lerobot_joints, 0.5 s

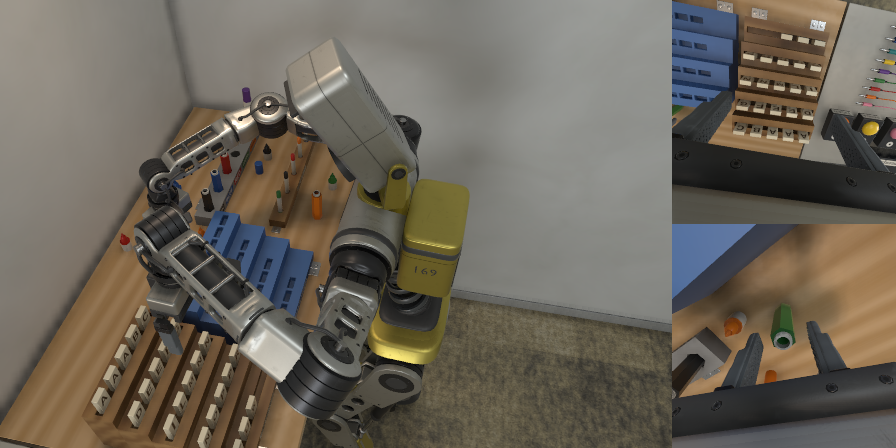R joints 95 1 -110 52 -73 78 -114, 547 -7 91, 0 0 -100, 28 96 0, 50. L joints 12 126 15 113 134 -99 28, 290 342 361, 0 0 -100, 0 100 0, 110. Torso joints 431. Base. Camera -73 776 1159, 17 -65 -74, -97 -26 0
{"right_j1.pos": 95.4, "right_j2.pos": 0.7, "right_j3.pos": -110.2, "right_j4.pos": 52.5, "right_j5.pos": -73.2, "right_j6.pos": 77.7, "right_j7.pos": -114.5, "right_grip.pos": 46, "left_j1.pos": 11.6, "left_j2.pos": 125.6, "left_j3.pos": 15.4, "left_j4.pos": 113.1, "left_j5.pos": 133.7, "left_j6.pos": -98.5, "left_j7.pos": 27.8, "left_grip.pos": 100, "t1.pos": 431.4, "forward.pos": 0.0, "left.pos": 0.0, "turn_left.pos": 0.0}

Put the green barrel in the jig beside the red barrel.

{"right_j1.pos": 94.1, "right_j2.pos": 0.6, "right_j3.pos": -110.6, "right_j4.pos": 52.0, "right_j5.pos": -73.8, "right_j6.pos": 76.7, "right_j7.pos": -114.4, "right_grip.pos": 12, "left_j1.pos": 11.5, "left_j2.pos": 125.6, "left_j3.pos": 15.4, "left_j4.pos": 113.1, "left_j5.pos": 133.7, "left_j6.pos": -98.5, "left_j7.pos": 27.8, "left_grip.pos": 100, "t1.pos": 431.4, "forward.pos": -0.1, "left.pos": 0.0, "turn_left.pos": 0.0}
